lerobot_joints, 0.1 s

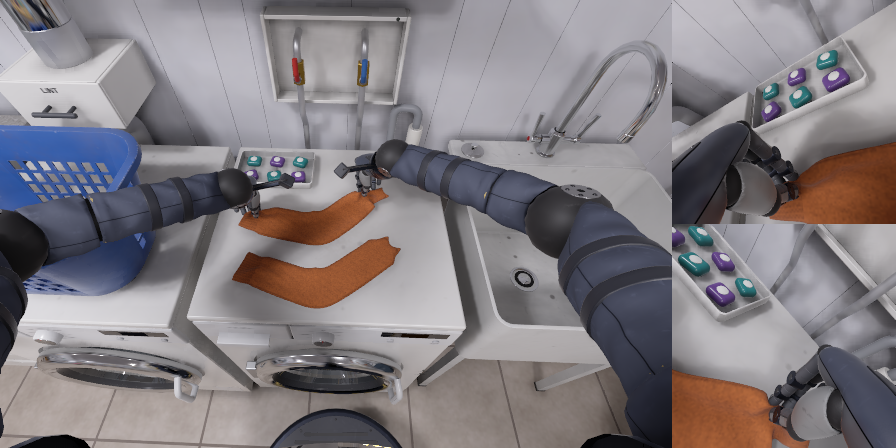R joints 67 16 -91 55 50 -40 42, 694 -72 139, 0 0 -100, 97 25 0, 0, tips 15 37 125, 22 50 126, 4 50 125, -13 47 121, -27 49 110. L joints 65 35 -93 82 31 -60 83, 626 201 138, 0 0 -100, -97 -25 0, 0, tips 15 -37 125, 22 -50 126, 4 -51 126, -13 -47 121, -28 -49 109. Torso joints 826. Base. Head 0 54. Camera 123 0 767, 59 0 -81, 0 -100 0
{"right_j1.pos": 66.5, "right_j2.pos": 15.7, "right_j3.pos": -90.6, "right_j4.pos": 55.1, "right_j5.pos": 50.0, "right_j6.pos": -40.4, "right_j7.pos": 41.9, "right_grip.pos": 0, "right_thumb_x.pos": 15.2, "right_thumb_y.pos": 37.3, "right_thumb_z.pos": 125.0, "right_index_x.pos": 22.3, "right_index_y.pos": 50.0, "right_index_z.pos": 125.6, "right_middle_x.pos": 4.5, "right_middle_y.pos": 50.4, "right_middle_z.pos": 125.0, "right_ring_x.pos": -12.6, "right_ring_y.pos": 46.9, "right_ring_z.pos": 121.5, "right_little_x.pos": -27.1, "right_little_y.pos": 49.4, "right_little_z.pos": 109.6, "left_j1.pos": 64.6, "left_j2.pos": 35.4, "left_j3.pos": -93.1, "left_j4.pos": 82.3, "left_j5.pos": 31.2, "left_j6.pos": -59.6, "left_j7.pos": 83.0, "left_grip.pos": 0, "left_thumb_x.pos": 14.6, "left_thumb_y.pos": -36.6, "left_thumb_z.pos": 125.4, "left_index_x.pos": 21.9, "left_index_y.pos": -50.4, "left_index_z.pos": 125.7, "left_middle_x.pos": 3.8, "left_middle_y.pos": -50.5, "left_middle_z.pos": 125.8, "left_ring_x.pos": -12.5, "left_ring_y.pos": -46.9, "left_ring_z.pos": 121.4, "left_little_x.pos": -27.9, "left_little_y.pos": -49.3, "left_little_z.pos": 108.8, "t1.pos": 825.5, "forward.pos": 0.0, "left.pos": 0.0, "turn_left.pos": 0.0, "pan.pos": -0.1, "tilt.pos": 53.9}

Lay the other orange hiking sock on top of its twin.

{"right_j1.pos": 67.5, "right_j2.pos": 16.5, "right_j3.pos": -90.0, "right_j4.pos": 57.0, "right_j5.pos": 50.4, "right_j6.pos": -42.1, "right_j7.pos": 41.9, "right_grip.pos": 0, "right_thumb_x.pos": 18.9, "right_thumb_y.pos": 72.8, "right_thumb_z.pos": 107.4, "right_index_x.pos": 18.4, "right_index_y.pos": 30.3, "right_index_z.pos": 115.9, "right_middle_x.pos": 4.9, "right_middle_y.pos": 42.2, "right_middle_z.pos": 120.8, "right_ring_x.pos": -12.5, "right_ring_y.pos": 47.6, "right_ring_z.pos": 121.6, "right_little_x.pos": -27.1, "right_little_y.pos": 49.7, "right_little_z.pos": 109.6, "left_j1.pos": 65.5, "left_j2.pos": 36.1, "left_j3.pos": -92.5, "left_j4.pos": 83.6, "left_j5.pos": 32.4, "left_j6.pos": -60.8, "left_j7.pos": 82.1, "left_grip.pos": 0, "left_thumb_x.pos": 19.3, "left_thumb_y.pos": -73.3, "left_thumb_z.pos": 107.6, "left_index_x.pos": 18.5, "left_index_y.pos": -30.0, "left_index_z.pos": 115.6, "left_middle_x.pos": 5.0, "left_middle_y.pos": -40.8, "left_middle_z.pos": 120.9, "left_ring_x.pos": -12.5, "left_ring_y.pos": -47.7, "left_ring_z.pos": 121.6, "left_little_x.pos": -27.7, "left_little_y.pos": -49.2, "left_little_z.pos": 108.7, "t1.pos": 825.5, "forward.pos": -0.1, "left.pos": 0.0, "turn_left.pos": 0.0, "pan.pos": -0.1, "tilt.pos": 53.9}
